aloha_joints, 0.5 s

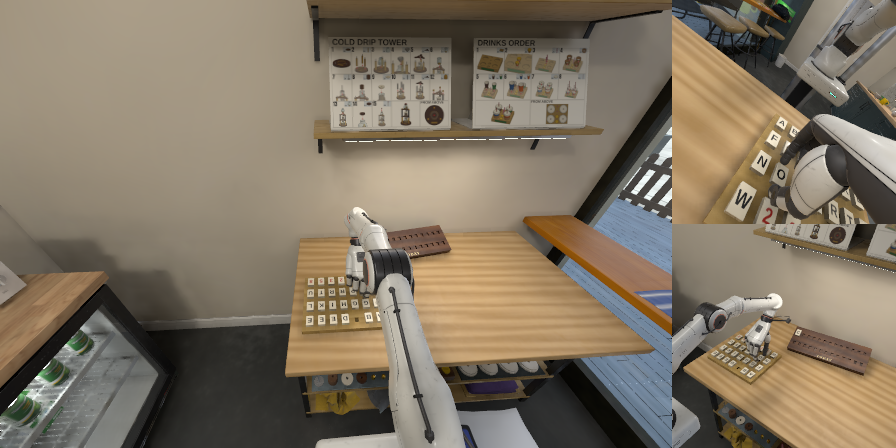R joints -1 66 46 -49 134 131, 660 -12 40, -1 -1 -100, -100 0 1, 22, tips 21 37 176, 21 98 177, 9 62 105, -14 57 94, -30 56 85. Torso joints 520. Base. Camera 30 150 805, 82 -6 -57, -7 -100 0
[-0.015, 1.153, 0.801, -0.860, 2.333, 2.293, 0.16, 0.021, 0.037, 0.176, 0.021, 0.098, 0.177, 0.009, 0.062, 0.105, -0.014, 0.057, 0.094, -0.030, 0.056, 0.085, 0.520, 0.000, 0.000, 0.000]

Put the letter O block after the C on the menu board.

[-0.015, 1.161, 0.794, -0.867, 2.342, 2.285, 0.02, 0.021, 0.044, 0.177, 0.022, 0.092, 0.178, 0.009, 0.062, 0.105, -0.014, 0.057, 0.093, -0.029, 0.056, 0.085, 0.520, 0.000, 0.000, 0.000]
